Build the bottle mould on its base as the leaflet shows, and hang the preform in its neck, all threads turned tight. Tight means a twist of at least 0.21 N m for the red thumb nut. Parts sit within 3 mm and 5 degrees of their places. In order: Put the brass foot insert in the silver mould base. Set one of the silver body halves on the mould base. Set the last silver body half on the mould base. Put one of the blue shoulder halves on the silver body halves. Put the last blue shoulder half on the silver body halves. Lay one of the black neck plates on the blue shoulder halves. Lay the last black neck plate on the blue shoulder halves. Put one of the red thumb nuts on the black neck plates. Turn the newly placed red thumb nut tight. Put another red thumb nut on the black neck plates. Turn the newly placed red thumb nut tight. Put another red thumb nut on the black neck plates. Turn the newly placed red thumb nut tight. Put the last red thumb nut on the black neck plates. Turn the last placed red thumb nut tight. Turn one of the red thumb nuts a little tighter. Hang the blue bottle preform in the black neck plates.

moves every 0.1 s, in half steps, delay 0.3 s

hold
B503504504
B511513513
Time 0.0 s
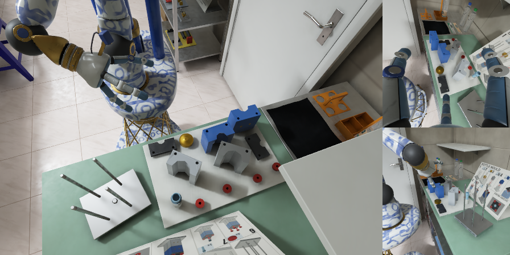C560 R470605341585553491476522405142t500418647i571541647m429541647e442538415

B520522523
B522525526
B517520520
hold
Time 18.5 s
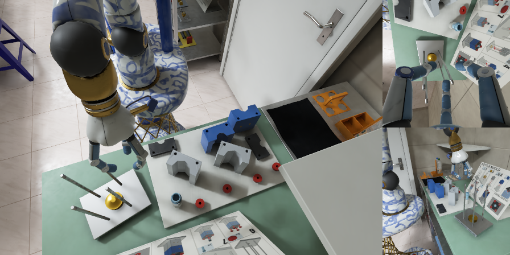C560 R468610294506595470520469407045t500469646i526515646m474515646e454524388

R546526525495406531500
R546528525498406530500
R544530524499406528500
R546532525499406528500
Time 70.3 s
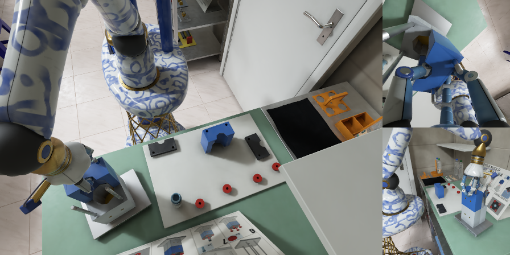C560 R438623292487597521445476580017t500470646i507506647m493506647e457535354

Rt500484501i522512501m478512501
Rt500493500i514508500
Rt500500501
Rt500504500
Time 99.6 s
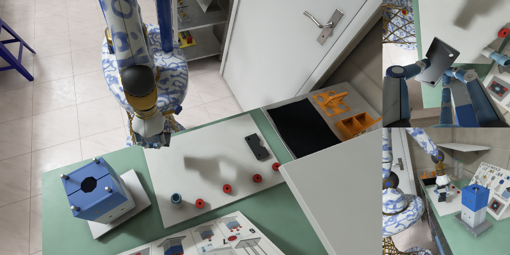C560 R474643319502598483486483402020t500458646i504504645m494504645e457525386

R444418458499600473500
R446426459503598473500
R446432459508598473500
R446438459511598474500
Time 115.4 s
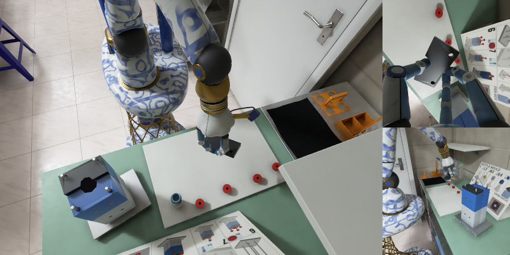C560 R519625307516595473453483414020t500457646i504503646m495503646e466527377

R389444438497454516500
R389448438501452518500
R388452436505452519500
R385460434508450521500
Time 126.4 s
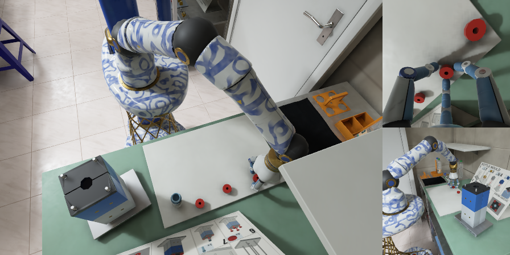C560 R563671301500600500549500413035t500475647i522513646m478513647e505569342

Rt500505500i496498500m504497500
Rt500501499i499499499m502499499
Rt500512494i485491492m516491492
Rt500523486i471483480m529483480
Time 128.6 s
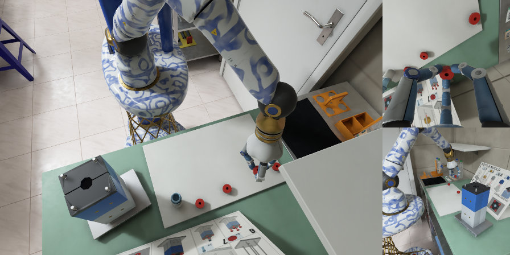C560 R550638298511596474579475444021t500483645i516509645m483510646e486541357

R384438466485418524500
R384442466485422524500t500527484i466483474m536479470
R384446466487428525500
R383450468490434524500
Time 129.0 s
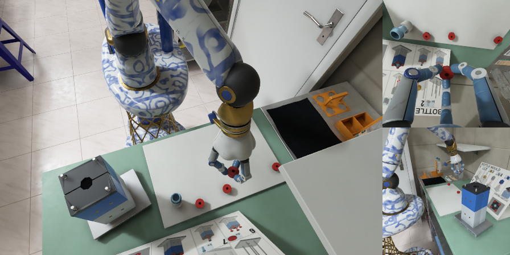C560 R531625292513595470599486499021t500483645i516509645m483510646e467532363

R381452467492438523500
R382456466495442522500
R378458464497446521500
R376462463503450519500
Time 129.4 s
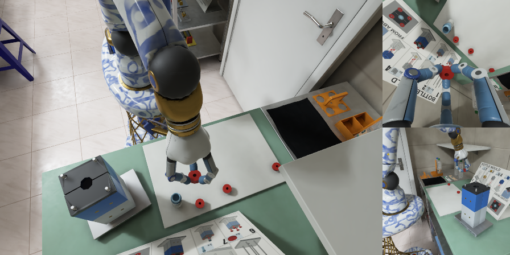C560 R502611285514594468581508558021t500483645i516510645m482510646e456527372

R376468463509456519500
R376476463513462519500
R378490464521468518500
R384506465528476517500
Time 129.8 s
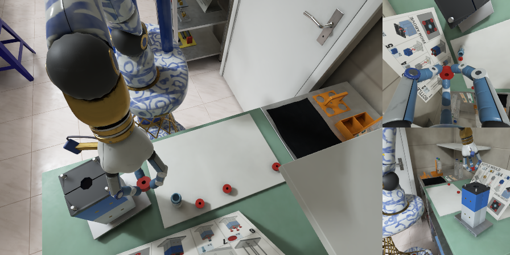C560 R476602277512595473550518585021t500483645i516510645m482510646e450527372

R411524470528484517500
R449538482520490513500
R479534493512496507500
R495516498
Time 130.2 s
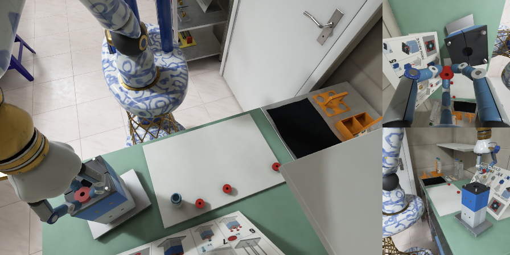C560 R450599270506599490526508596021t500483645i516510645m482510646e441534357

hold
R502500501
hold
R500500500
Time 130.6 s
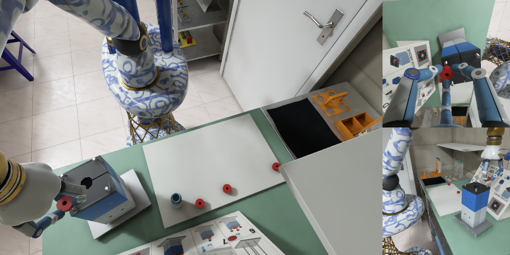C560 R442605268500600500521499598021t500483645i516510645m482510646e438540349

R500502500
R498506499
R496512498
R495516496
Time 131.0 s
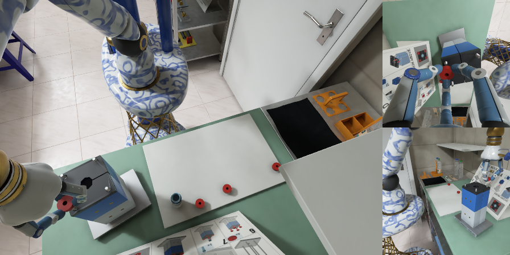C560 R442605268500600500521500598021t500483645i516510645m482510646e439540349

R495516496
R498512499t499526484i466483474m537479469
R502508501
R504506502
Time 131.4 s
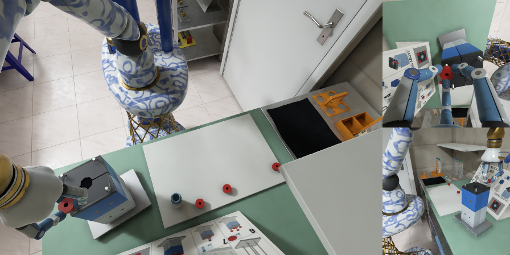C560 R442608268500600500521500598021t500483645i516510645m482510646e438540348

R504508502
R502508501
R500508500
hold
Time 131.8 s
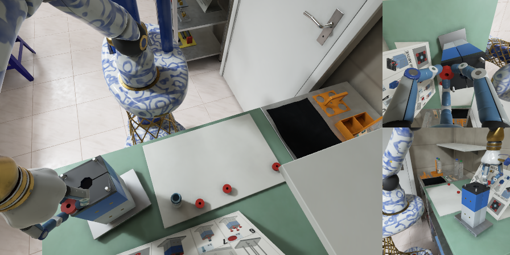C560 R442610268500600500521500598021t500483645i516510645m482510646e438541348

hold
hold
R500502500
R498506499
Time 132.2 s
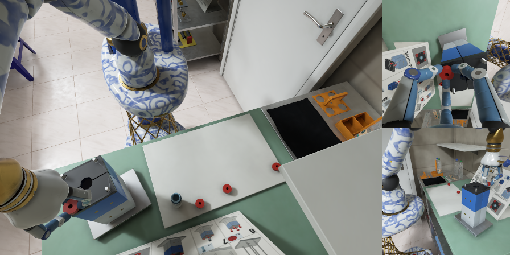C560 R442611268500600500521500598021t500483645i516510645m482510646e438541348

R497506501
R499504502500508500500
R499504502500550500500
R499504502500594500500
R499504502502616501500
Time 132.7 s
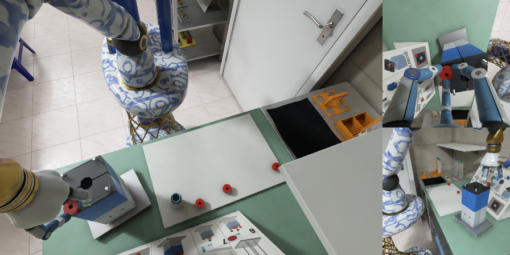C560 R442612268500600500522500598021t500483645i516510645m482510646e438541348

R499504502502620501500
R499504502502622501500t499526485i467483475m537480468
R499504502502620501500
R499504502502620501500
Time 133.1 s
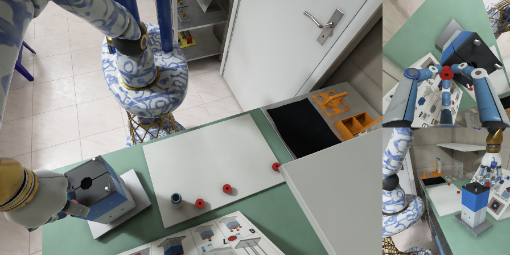C560 R442612268500600500579500562021t500483645i516510645m482510646e441540348

R499504502500620500500
R501504503500620500500
R501504503502622501500
R502504501503622499500
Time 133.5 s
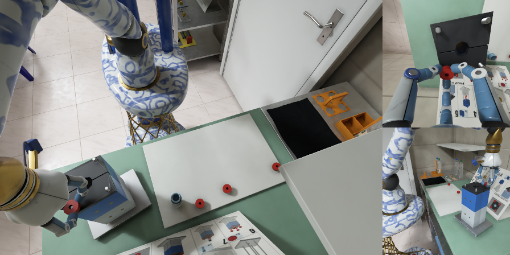C560 R442612268500600500597500477021t500483645i516509645m483511645e445539348

R502504501501620498500
R502504501500620500500
R502504501502622501500
R500504500503620499500
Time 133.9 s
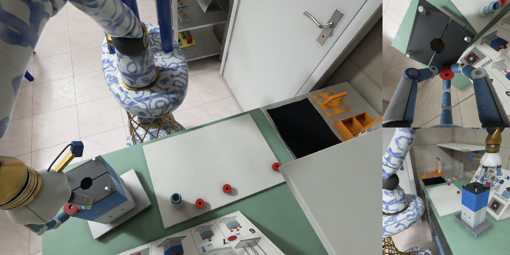C560 R442612269500600500543500410021t500483645i517509645m483511645e449539348

R500504500500622500500t499525485i465485475m535478469
R501504498500622500500
R501504498500622500500
R501504498500622500500
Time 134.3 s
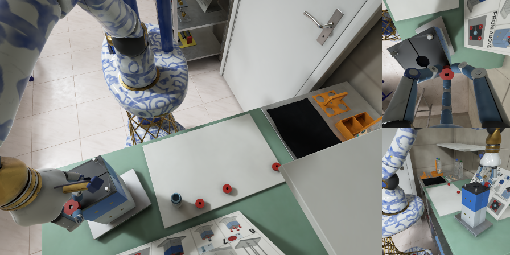C560 R443612268500600500457500410021t500483645i517508645m484511645e453539348

R501504498500620500500
R498504499500620500500
R498504499500620500500
R498504499500620500500
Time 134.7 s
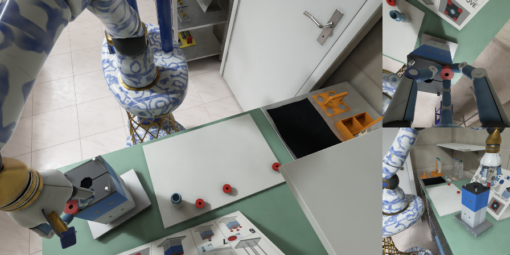C560 R443612268500600500402500478021t500483645i517509645m484511645e457540347

R498504499500622500500t499520490i473488483m528482479
R498504499500622500500t500507497i489496496m511493495
R498504499500612500500t500499500i500500501m500500501
R500504500500570500500i501501500m500501500
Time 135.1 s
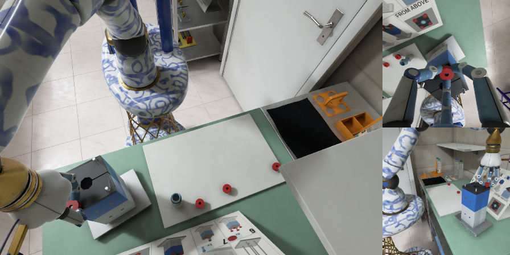C560 R442612268500600500422500562021t500483645i517509645m484510645e461541346

R500504500502526501500t500499500i501501500m499501500
Rt500498499i501501499m499501499
Rt500497499i502502499m498501499
Rm498501499
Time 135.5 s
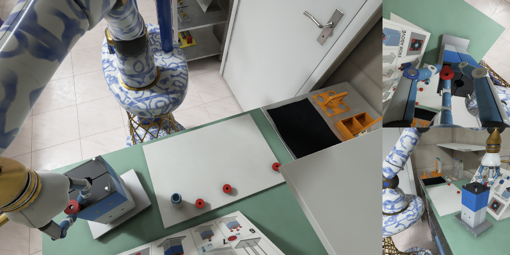C560 R442612268500600500475500597025t500480646i519509646m482512646e465542345

R500500500498492499500t500499500
R500500500500450500500t500498501i501501501m499500501
R500498500500406500500t500498501i501501501m499500501
R500498500500386500500t500497501i501502501m499500501
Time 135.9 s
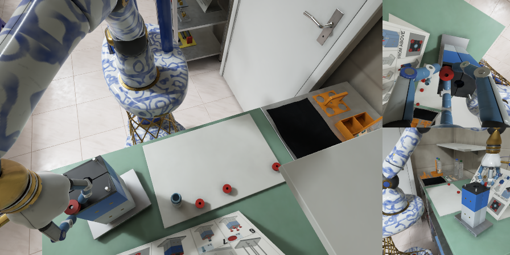C560 R442613268500600500475500597030t500478645i521511645m480513645e465542344

R500498500500382500500m499500501
R500498500500382500500
R500500500501380498500
R499500502501380498500
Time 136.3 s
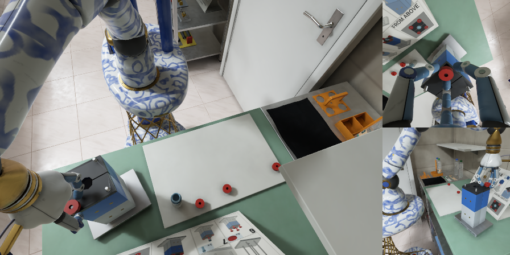C560 R442613268500600500426500568033t500476646i522512646m479513646e462541345

R500498500500382500500
R500498500500382500500
R500498500500380500500
R499500502500382500500
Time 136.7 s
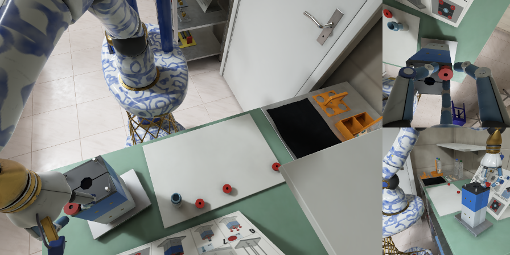C560 R442613268500600500403500474035t500475646i522513646m478513647e458540346

R499500502500382500500
R500498500500380500500
R500498500500380500500
R500498500500380500500
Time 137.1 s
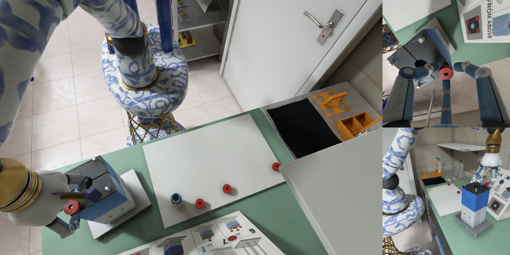C560 R442613268500600500460500408035t500475646i522513646m478513647e454539347

R500500500500380500500
R500500500500382500500
R499498502500382500500
R499498502500380500500
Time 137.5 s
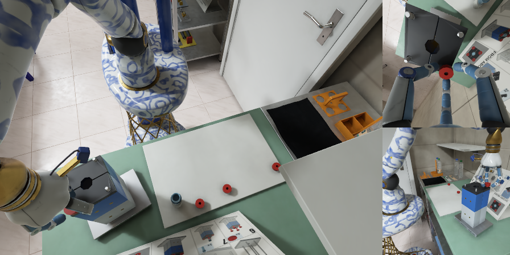C560 R442612268500600500537500407035t500475646i522513646m478513647e450539348

R500498500500380500500
R500500500500382500500
R500500500500382500500t500502501i499499501m502498500
R500498500500382500500t500504501i497498501m504497500
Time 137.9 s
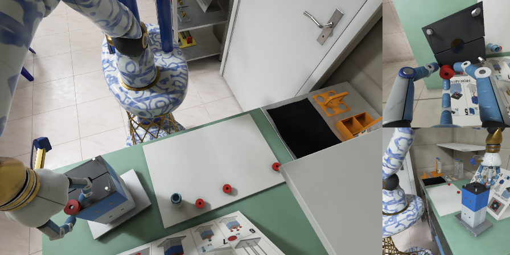C560 R442612268500600500598500482035t500475646i522513646m478513647e446539348

R500498500498380499500t500504500m504497500
R499500502498380499500t500506500i495497500m505497500
R499500502499398502500t500506500i495497500m501500500
R500498500500480500500t500501500i495497500
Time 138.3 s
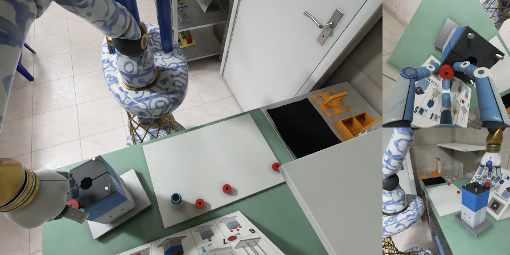C560 R442612268500600500576500565030t500477647i521512647m480511647e442540348

R502500501500570500500t500502499i498499499m503499499
R502500501500612500500t500507497i492496496m510494496
R502500501500620500500t500512495i486494492m515490492
R500500500500620500500t500515493i481492490m518488490
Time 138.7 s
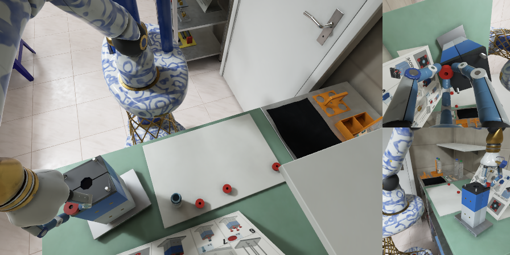C560 R442612268500600500545500589026t500480647i518509648m481512647e439540348

R500500500500620500500
R501498498501618498500i482493491
R501498498501618498500m516488491
R501498498502620501500m517487491
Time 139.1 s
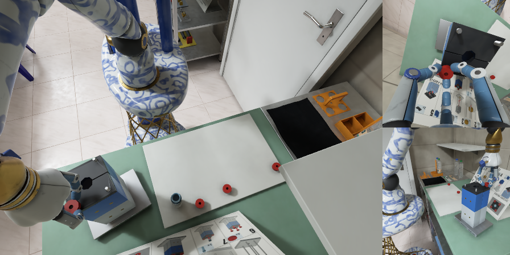C560 R442612268500600500595500532023t500481647i517508647m482511647e443539349

R498498499502620501500
R498498499500620500500
R498498499500620500500i481494490m516487490
R498500499500618500500
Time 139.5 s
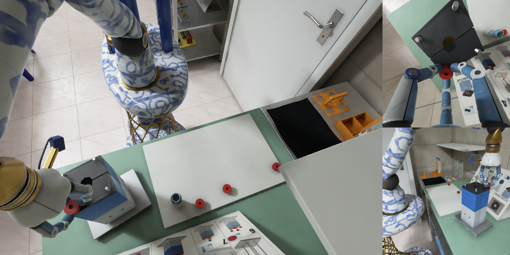C560 R442612268500600500584500446023t500482646i517508647m482511647e447539348

R498500499500618500500
R496498498500620500500
R496498500500620500500
R497498501500620500500
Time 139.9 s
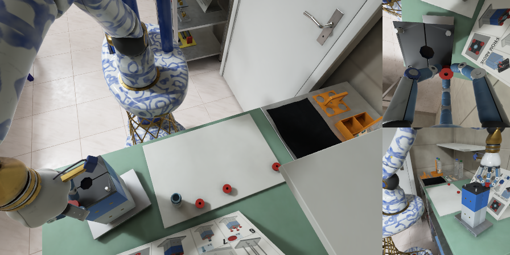C560 R443612268500600500500500400023t500482646i517509646m482510647e451539348

R497498501500620500500
R497498503500620500500e510502498
R497498503500618500500i481495491
R497498503500618500500
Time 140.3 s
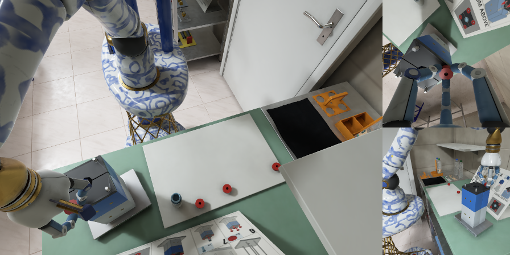C560 R443612268500600500421500439023t500482646i517509646m482510647e455539347

R498498504502618501500
R498498504502618501500
R498500504500620500500t500510496i486495494m513490494
R500500504500620500500t500503499i495498498m505497498
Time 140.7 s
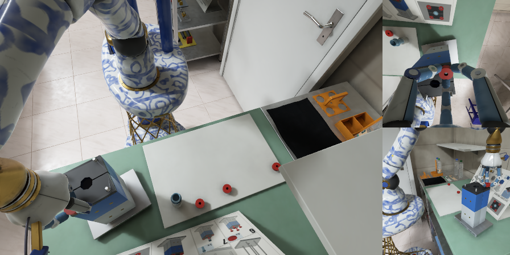C560 R442612268500600500403500523023t500481646i516509646m482510647e458540347

R501498503500610500500t500499500i501500500m500501500
R501500503500570500500t500499500i501501500m499501500
Rt500499500i501502500m498500500
Rt500498499i501502499m497500499
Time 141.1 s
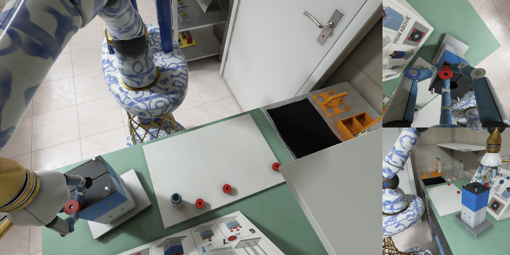C560 R442612268500600500457500590024t500480647i517509647m481510647e462541346

Rt500495499i503503499m496502499
Rt500495500m497502500
Ri503502500
R500498500502492501500t500499500m500501500
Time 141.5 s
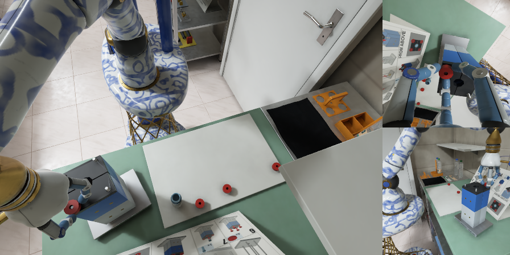C560 R442612268500600500476500597029t500478647i519511647m479511647e464542346

R500498500502450501500
R500500500500406500500
R500500500498386499500
R500500500500382500500
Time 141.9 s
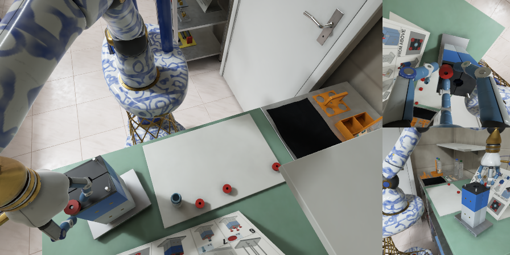C560 R442612268500600500469500595036t500474647i522513646m477513647e464542345

R500500500500382500500
R498498499500380500500
R497498501500380500500
R500500500500380500500
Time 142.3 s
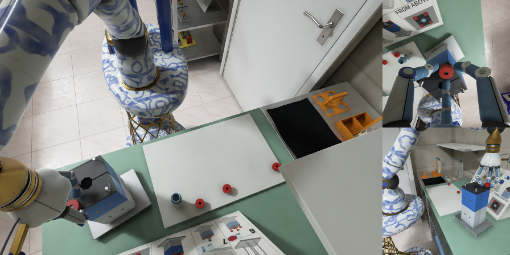C560 R442612268500600500413500550036t500474646i522513646m478513646e460541346

R500500500500382500500
R500500500501382498500
R500500500501382498500
R500500500500380500500
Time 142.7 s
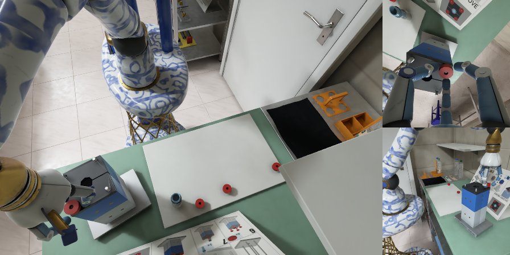C560 R442612268500600500407500463036t500474646i522513646m478513646e456540347

R500498500500380500500
R500498500500380500500
R500500500500382500500
R500500500500382500500
